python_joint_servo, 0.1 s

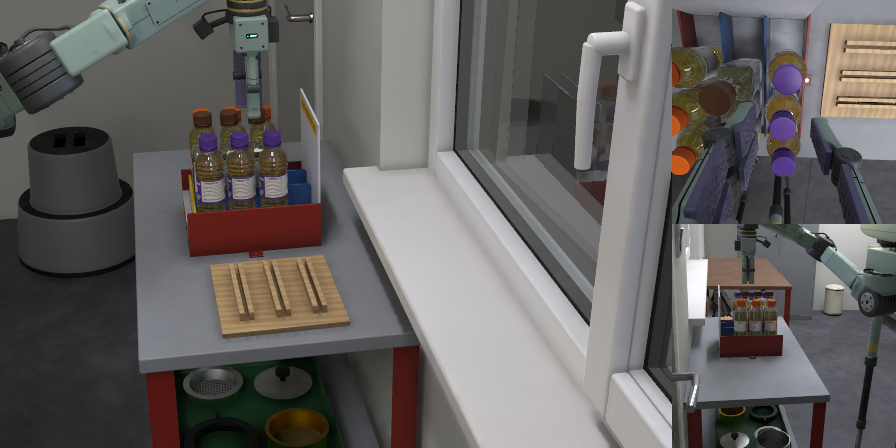R joints 84 112 -68 87 113 -111 25, 623 -286 255, 0 0 -100, -22 -98 0, 45. Torso joints 612. Base. Camera 61 -1822 816, 38 82 -43, 91 -42 0
arm.servo_j([1.471, 1.961, -1.193, 1.527, 1.975, -1.933, 0.428])
arm.gripper.move(0.045)
torso.move(0.612)
base.move(0.000, 0.000, 0.000)

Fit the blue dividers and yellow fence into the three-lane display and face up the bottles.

arm.servo_j([1.638, 1.949, -1.090, 1.725, 2.056, -1.948, 0.496])
arm.gripper.move(0.064)
torso.move(0.611)
